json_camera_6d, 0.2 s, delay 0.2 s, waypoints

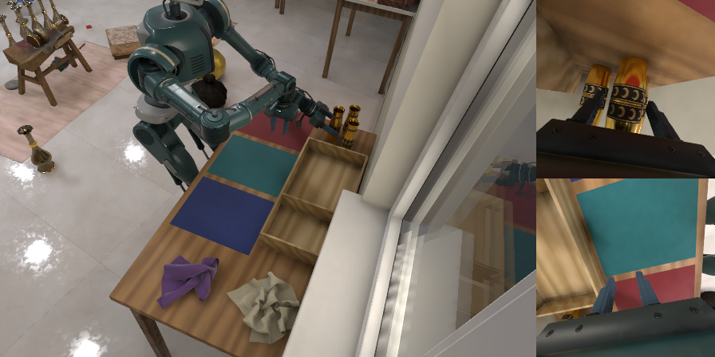R 41 -185 1411, -7 65 75, -92 -34 21, 36. L 286 -217 1574, 81 50 29, 22 -73 65, 74. Base. Camera 1102, 6 -65 -76
{"right": {"position": [0.041, -0.185, 1.411], "rotation": [-0.389, 0.678, -0.624, -0.919, -0.336, 0.207], "gripper": 0.036}, "left": {"position": [0.286, -0.217, 1.574], "rotation": [-0.539, 0.462, 0.704, 0.219, -0.731, 0.647], "gripper": 0.074}, "base": [0.000, 0.000, 0.000]}

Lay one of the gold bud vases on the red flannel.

{"right": {"position": [0.041, -0.185, 1.411], "rotation": [-0.391, 0.676, -0.624, -0.918, -0.338, 0.208], "gripper": 0.036}, "left": {"position": [0.286, -0.217, 1.574], "rotation": [-0.539, 0.462, 0.705, 0.219, -0.731, 0.646], "gripper": 0.068}, "base": [0.000, 0.000, 0.000]}
